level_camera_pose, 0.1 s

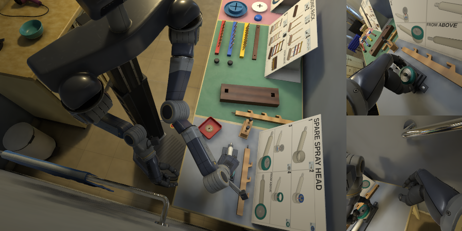R -58 850 148, 75 64 -13, -18 1 -98, 10, tips 15 29 124, 15 65 126, 7 43 74, -10 40 66, -22 39 59. L 169 954 198, 0 100 0, -63 0 -78, 57, tips 15 -10 124, 23 -83 126, 6 -83 125, -10 -40 66, -22 -39 60. Base. Camera 1009, -7 89 45, 100 8 0
R485712287575564487482501402010t500500500i500500500m500500500r500500500l500500500 L542738300500600500437500422057t500500500i500500500m500500500r500500500l500500500 B500500500

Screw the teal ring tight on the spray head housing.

R486712287575564487482501402010i500499500 L542738300500600500436500423050t500498500i500505500m500503500
